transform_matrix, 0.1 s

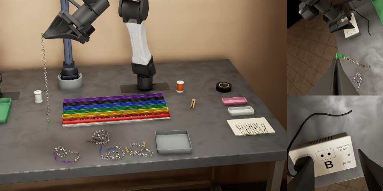R 399 -297 965, -6 6 -100, 5 100 6, 75. L 388 -39 1212, 25 -75 -61, -72 28 -64, 3. Camera 1634 78 1650, -88 12 -47, 14 99 0
right matrix: -0.997 0.053 -0.062 0.399 0.049 0.997 0.064 -0.297 0.065 0.061 -0.996 0.965; gripper: 0.075
left matrix: -0.652 -0.715 0.252 0.388 -0.597 0.279 -0.752 -0.039 0.468 -0.640 -0.609 1.212; gripper: 0.003

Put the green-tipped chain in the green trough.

left matrix: -0.652 -0.732 0.199 0.357 -0.574 0.305 -0.760 -0.039 0.496 -0.609 -0.619 1.222; gripper: 0.000
